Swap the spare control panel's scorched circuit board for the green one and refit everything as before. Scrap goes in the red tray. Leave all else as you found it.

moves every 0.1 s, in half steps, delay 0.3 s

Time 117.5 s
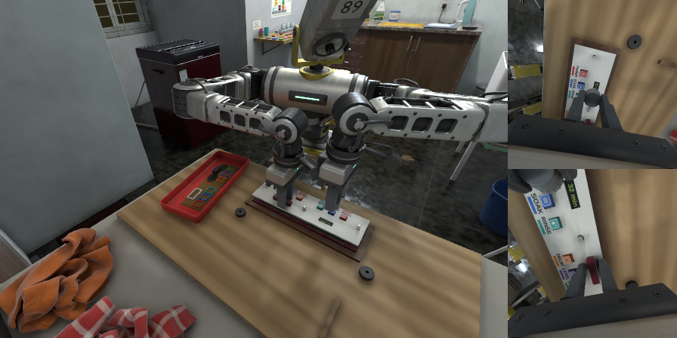C536 R517612366500600500441500420025e457557406 L542600351500600500440500420027e614551350

R412500496500454500500 L447498535
R406522495500450500500 L444498536
R412536496500452500500 L454498530
R429536497500460500500e464518532 L472500518
R451528498500472500500 L490500508
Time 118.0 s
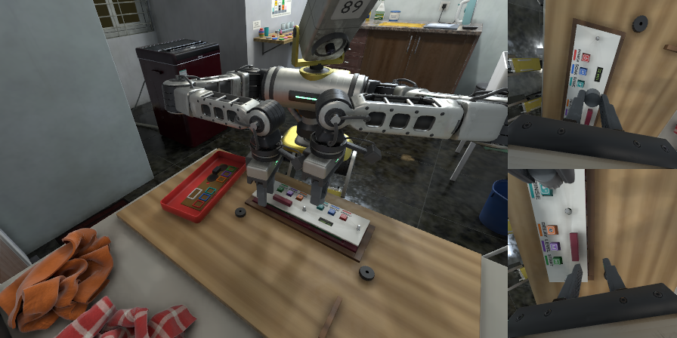C536 R502608365500600500464500407039e449557411 L533600356500600500440500420027e606550349

R472516498500484500500
R489508500
hold
hold
L500516500
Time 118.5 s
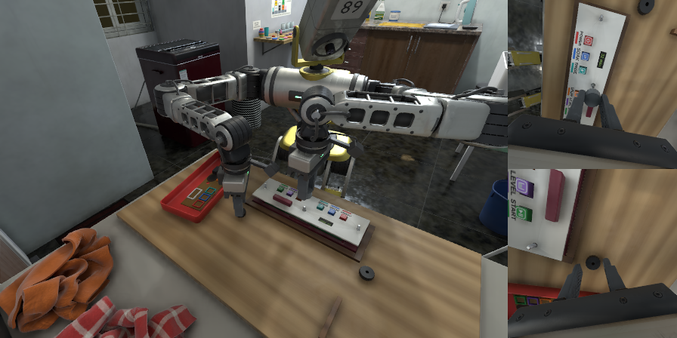C536 R488615364501600500491500400039e440562418 L528600360500600500440500420027e599549348

L501532498
L501542498e502514496
L501540498e503512497
L500534500
L500528500
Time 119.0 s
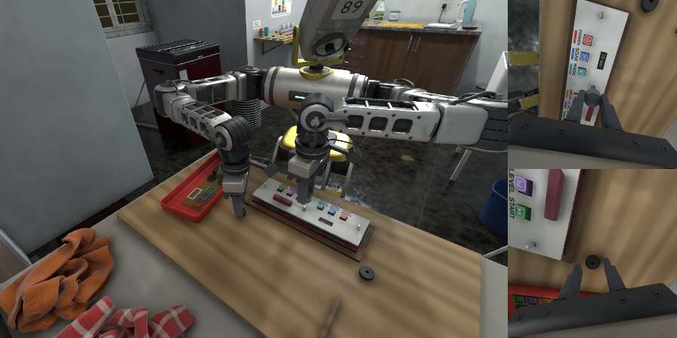C536 R488615364500600500491500400039e440562419 L528604359500600500441500420027e599550348

L500524500
L500524500
L500532500
L500540500
L500540500
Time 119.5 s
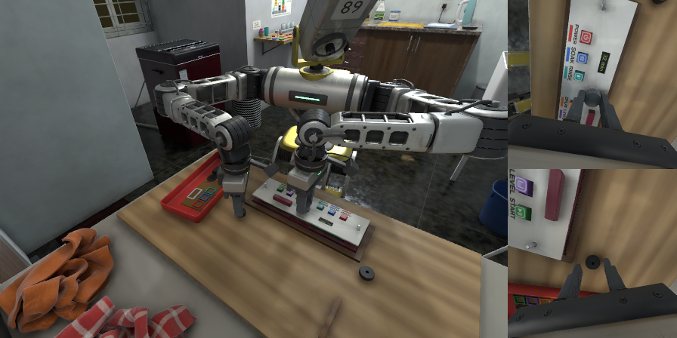C536 R488615364500600500491500400039e440562419 L528611359500600500440500420027e599553347

hold
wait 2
L500530500
L500520500
L500510500
L500502500500500500512
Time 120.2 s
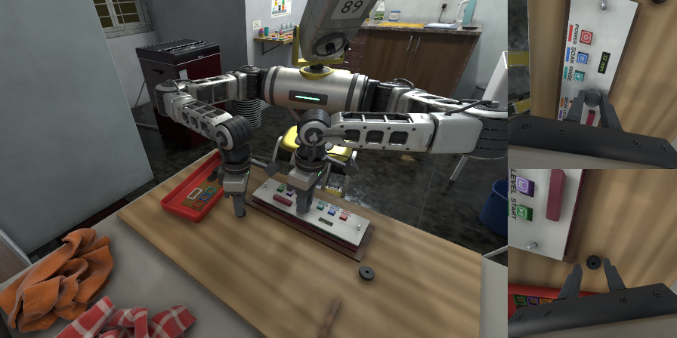C536 R488615364500600500491500400039e440562419 L528611359499600499441499420027e599554347

L500500500
hold
hold
L500496500
L500484500
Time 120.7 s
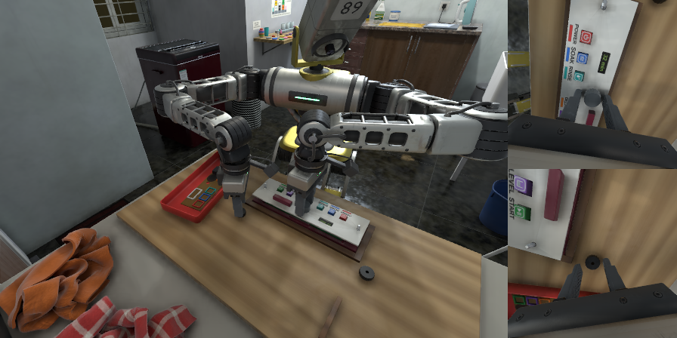C536 R488615364500600500491500400039e440562419 L528611359500600500440500420039e599554347

L502468496500496500500
L510462483500482500500
L523464464500464500500e527478508
L539478443500442500500
L549494426500426500500
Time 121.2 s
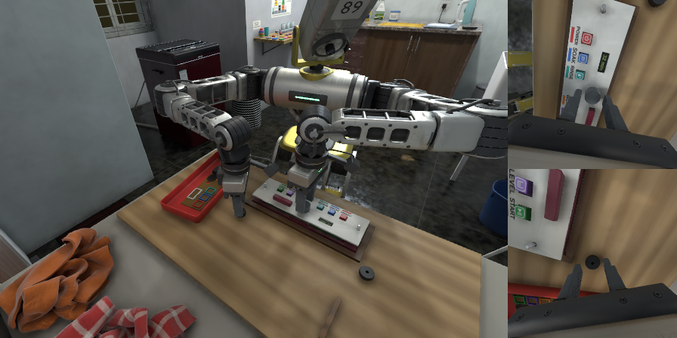C536 R488615364500600500491500400039e440562419 L528608359500600500441500419039e599553347

L554510419500418500500
L554520419500418500500
L551528420500420500500e539514506
L551536422500422500500e534514507
L547540429500428500500e526514505
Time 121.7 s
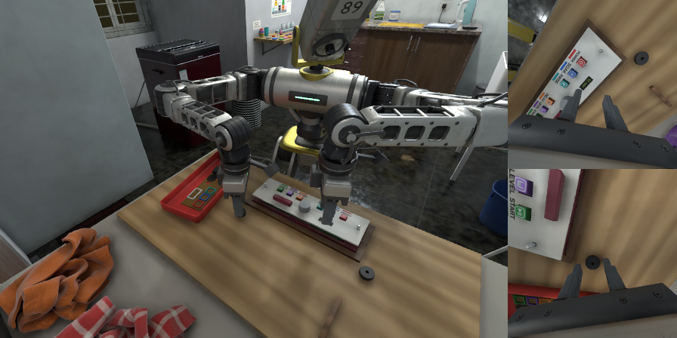C536 R488615364500600500491500400039e440562419 L538604344500600500492500400039e610551349

L541538437500436500500
L530528452498452499500
L521520468498468499500
L511510485500484500500
hold
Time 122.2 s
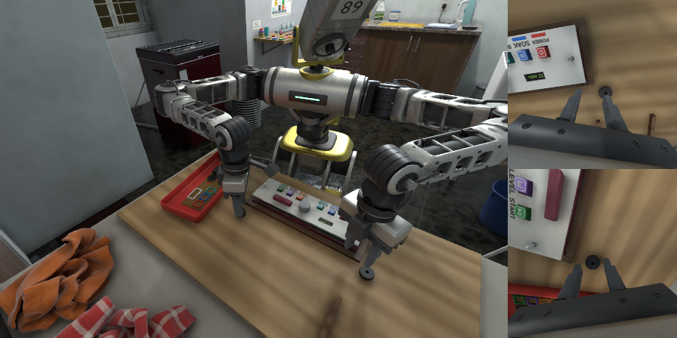C536 R488615364500600500491500400039e440562419 L551613324499600501557501418039e619555351

hold
hold
hold
R500510500 L498510499
R501520498 L498522499
R501526498499500502500 L498528499
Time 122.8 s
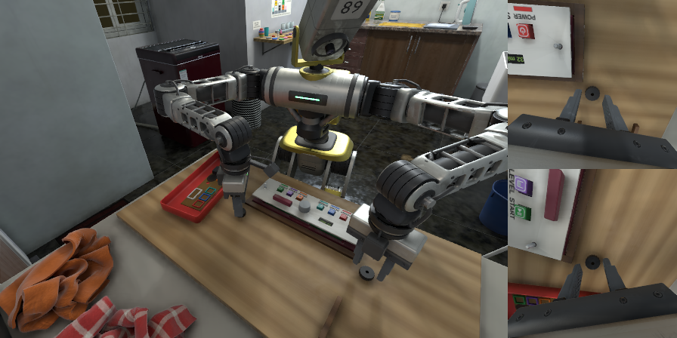C536 R488615364500600500491500400039e440562419 L554615320500600500569500428039e620557351

R501524498 L500524500498500499500
R500516500 L500514500
R500506500500500500481 L500504500500500500480
L500500500
hold
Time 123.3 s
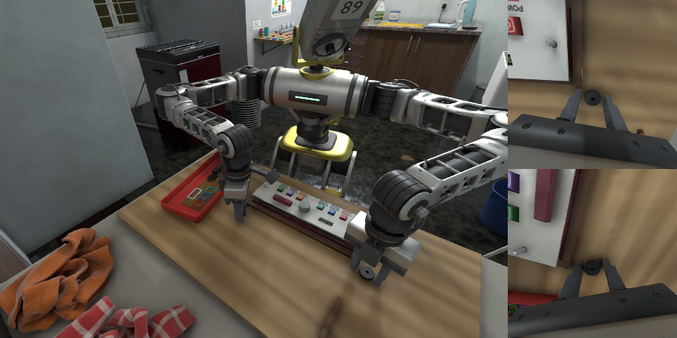C536 R488620364500600500491500400039e441564418 L554620320500600499569500427039e619559350

hold
R500498500
R500490500500500500492 L500490500
R500478500500496500500 L501478503500496500500
R506462507500476500500 L501460512500474500500
R513450515500450500500 L503446523500450500500e507470508
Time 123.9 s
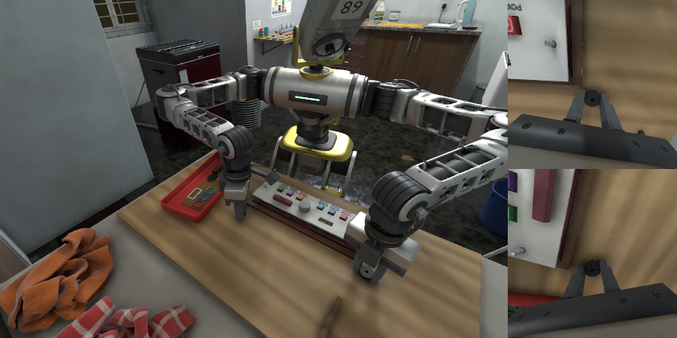C536 R488620364500600500491500400028e441564418 L554620320500600500569500428027e619559350

R521446522500426500500 L501438536500426500500
R525450527502412501500e504472500 L504440544500410500500
R529456528502406501500 L504450546502402501500
R529460528500404500500 L504460546502400501500
R526468529501404498500 L504474546502400501500e512478512
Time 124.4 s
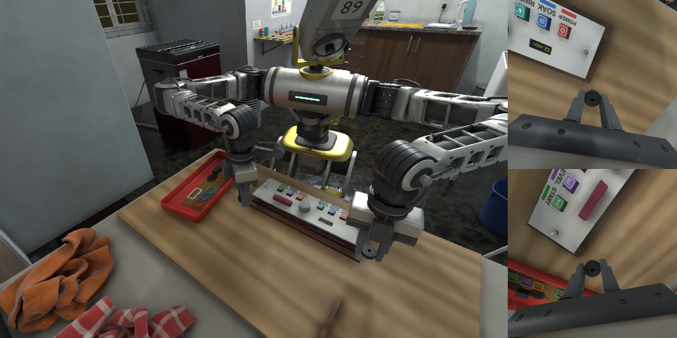C536 R491609367500600499532500405028e441560419 L554608326500600499593500462027e621554352

R526476529501404498500 L506484545500400500500
R527486528500404500500 L504492544500404500500
R527494528500404500500e504500495 L504498539503412499500
R525498527502408501500 L502500529502432501500
R523498526502418501500 L502500521500454500500
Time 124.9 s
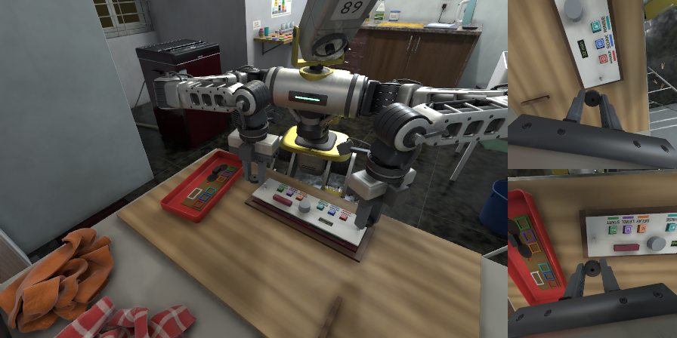C536 R499600375500600499593500464028e441557418 L556600338500600499587500550027e625548355

R518500519500438500500 L502500510500478500500
R512500512501458498500 L501500503
R506502507501478498500
L498500499500500500500
hold
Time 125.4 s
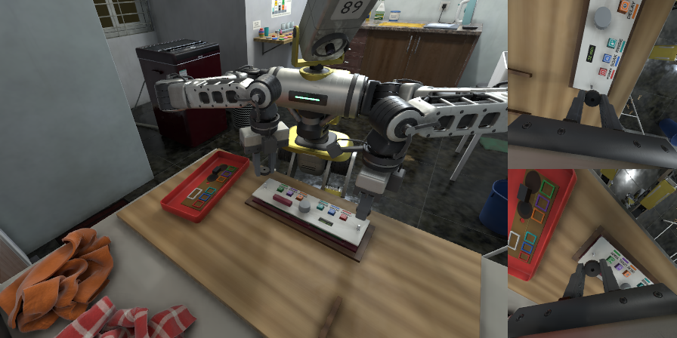C536 R504600381500600500594500534028e443558417 L556600344500600500557500582027e627547356

hold
R501512498500496500500 L500512500500494500500
R499524497499490502500 L501526498500490500500
R498538499500484500500 L501540498500484500500
R500542500500478500500 L501544498500478500500
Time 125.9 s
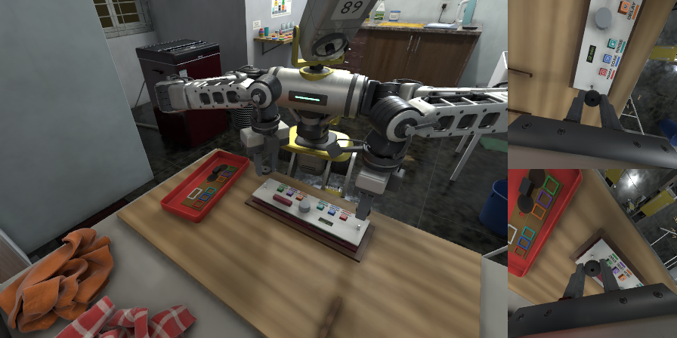C536 R505600382501600500591500540028e443559417 L556600344500600500556500583027e627547356

R500532500500474500500 L501532498500474500500
R500518500500470500500e500506500 L501518498500470500500
R500512500500468500500e497500503 L500510500500468500500
R500510500500468500500 L500510500500468500500e499492502
R500512500500468500500 L500512500500468500500e497492501
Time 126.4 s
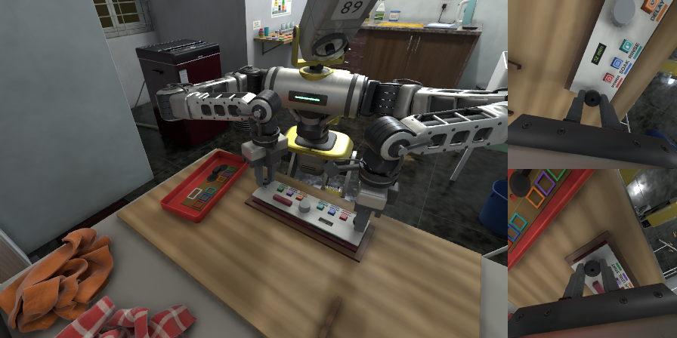C536 R505609381500600500582500557028e442564416 L556609343500600500540500592027e627550355

R498516499500472500500 L500510500500470500500
R498518499500482500500 L500510500500482500500
R499520497 L500508500
R501512498 L498504499
hold
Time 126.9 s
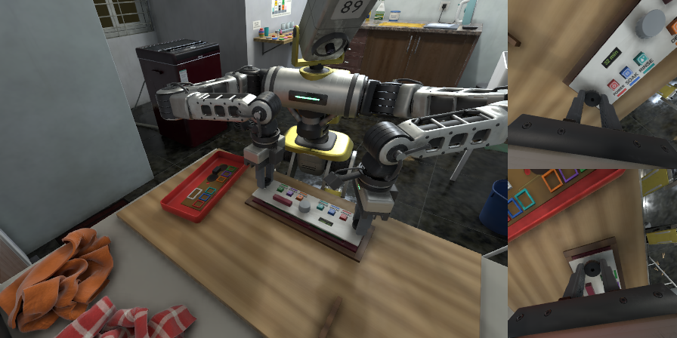C536 R505609382500600500563500577028e442564417 L556611343500600500512500599027e627549355

hold
R503502499500528500490 L498504499500528500490
R503502499500558500500 L498504499500558500500
R503502499500586500500 L498504499500586500500
R501502498500604500500 L498504499500604500500
R501502498500612500500 L498504499500612500500e501506498
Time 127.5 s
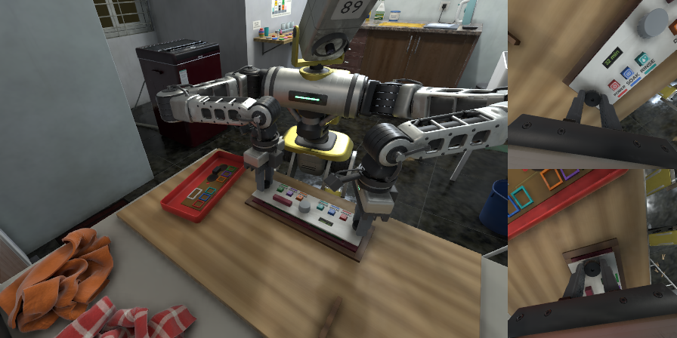C536 R504612382500600500568500574028e442565417 L557612343500600500518500598027e627550355

R501502498500614500500 L500504500500614500500
R501502498500614500500e503490499 L499504502500616500500
R501502498500614500500 L499504502500616500500
R501502498500616500500 L499504502500616500500e498504499
R499502497500616500500 L499504502500616500500
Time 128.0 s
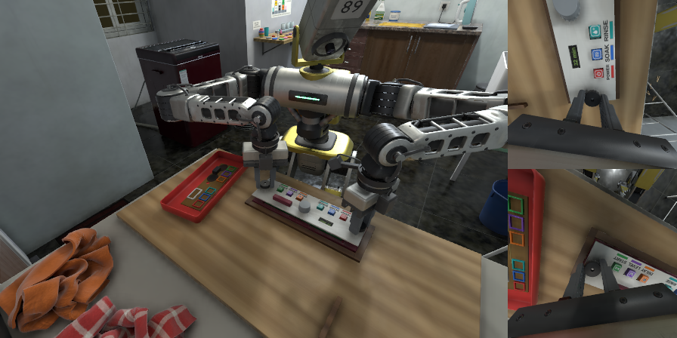C536 R505612382500600500600500493028e442564417 L556612343500600500588500547027e627552355

R499502497500614500500 L500504500500614500500
R498502499500614500500e502486501 L500504500500614500500
R498502499500616500500 L500504500500616500500
R498502499500616500500 L500504500500616500500e500502500
R498502499500614500500 L500504500500614500500
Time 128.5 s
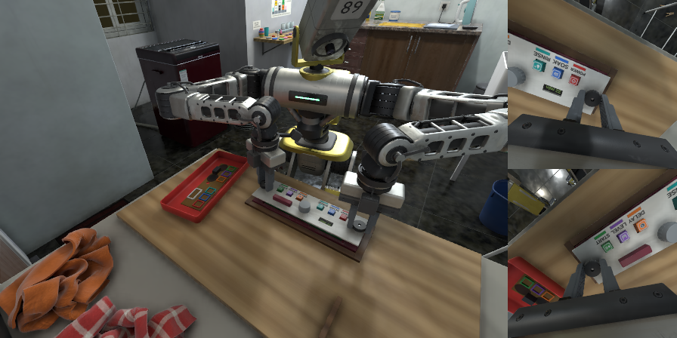C536 R505612382500600500545500411028e442563417 L556612343500600500585500448027e628554355

R500502500500614500500 L500504500500614500500
R499502502500614500500 L500504500500616500500
R499502502500614500500e502486501 L500504500500616500500e498502499
R499502502502614501500 L501504498500614500500
R499502502500616500500 L501504498500614500500
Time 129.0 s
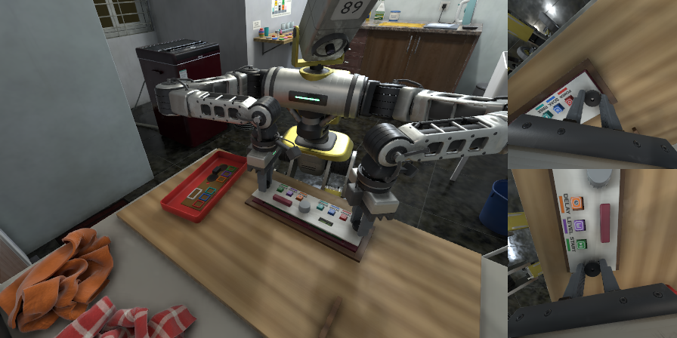C536 R505612381500600500446500416028e442560417 L556612343500600500499500400027e628555354

R499502502500616500500 L501504498500614500500
R499502502500614500500e502486501 L501504498500616500500e500504500
R501502503500614500500 L501504498500616500500
R502502501500614500500 L501504498500614500500
R502502501500614500500e502488501 L501504498500614500500
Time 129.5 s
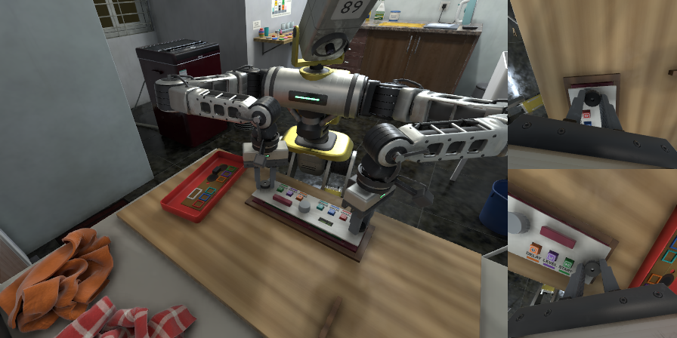C536 R505612381500600500400500503028e442558418 L556612343500600500414500450027e628557354

R502502501500614500500 L501504498500616500500e500502500
R502502501500614500500 L500504500500616500500
R502502501500612500500 L500504500500612500500
R503502499500596500500e502486501 L500504500500596500500
R503502499500576500500 L500504500500576500500
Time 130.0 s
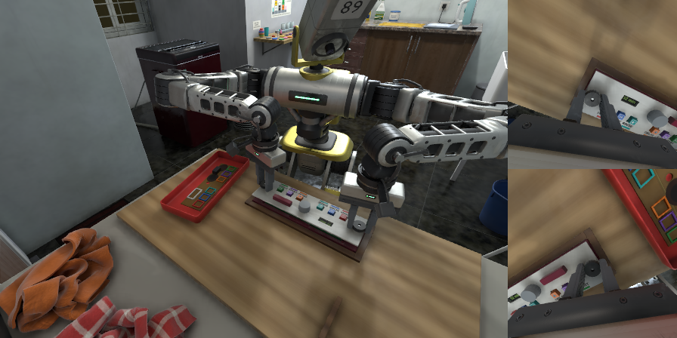C536 R504612382500600500451500587028e442554418 L556612343500600500413500549027e628558354

R503502499500544500500 L500504500500544500500
hold
L500504500500504500500
hold
R500500500 L500500500500500500500
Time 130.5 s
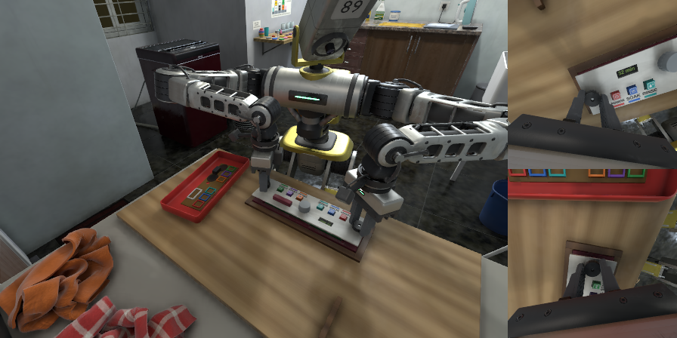C536 R504612382500600500523500597028e443552418 L556612343500600500469500595027e628559354

hold
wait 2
R501502498500474500511 L500502500500474500511
R501502498500444500500 L500504500500444500500
R503502499500416500500 L498504499500416500500
R502500501500398500500 L498502499500398500500e502494501
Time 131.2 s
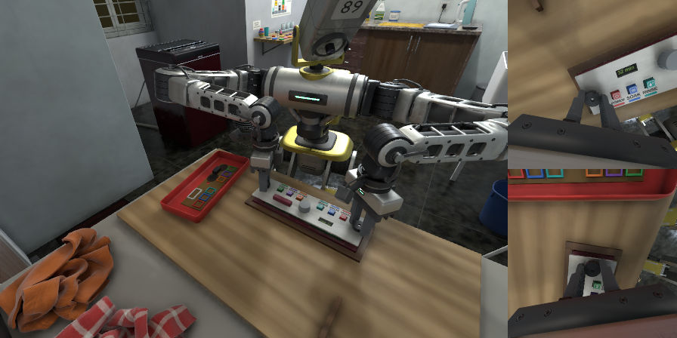C536 R504612382500600500523500597028e443552418 L556612343500600500468500595027e628559354

R500500500500388500500 L500500500500390500500
R498500499500386500500 L500500500500388500500
R500500500500388500500e501508498 L500500500500388500500
R500500500500388500500 L500500500500388500500
R500500500500388500500 L500500500500388500500e497490501
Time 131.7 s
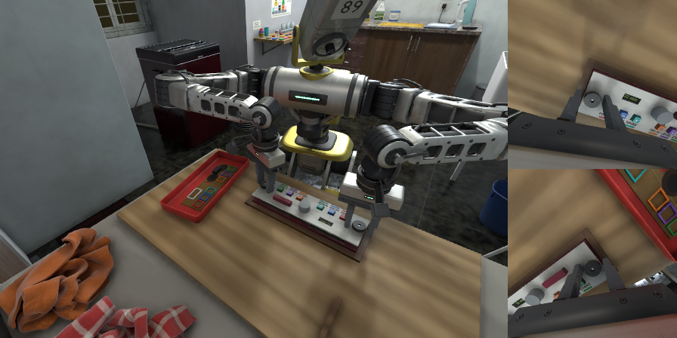C536 R505612381500600500441500581039e442555418 L556612343500600500408500538038e628558354

R500502500502388501500 L500500500500388500500
R500502500502386501500 L500500500500388500500
R500500500500392500500e501508498 L500500500500392500500
R500500500500418500500 L500500500500418500500
R500500500500446500500 L500500500500446500500
